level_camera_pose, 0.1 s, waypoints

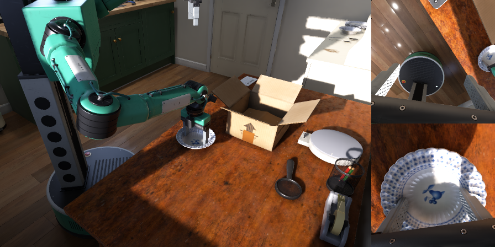R 43 621 816, 5 100 5, 76 0 -65, 86. L 33 244 1159, 0 100 0, 16 0 -99, 110. Camera 1418, 0 56 83, 100 0 0
R511655454505600505576500435086 L508561540500600500516500401110

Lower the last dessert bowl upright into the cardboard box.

R510643454505600505576499435110
